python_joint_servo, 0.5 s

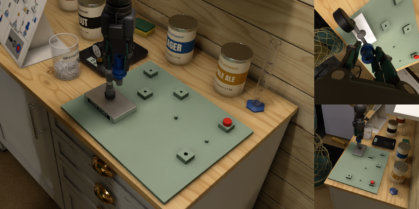R joints 154 3 -8 99 1 -55 137, 736 -320 211, -1 0 -100, 55 -83 -1, 39. Torso joints 593. Camera 123 -903 827, 60 43 -68, 63 -77 6
arm.servo_j([2.685, 0.052, -0.146, 1.729, 0.025, -0.965, 2.387])
arm.gripper.move(0.039)
torso.move(0.593)

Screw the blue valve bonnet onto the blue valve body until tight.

arm.servo_j([2.699, 0.301, 0.088, 1.726, -0.367, -1.020, 1.564])
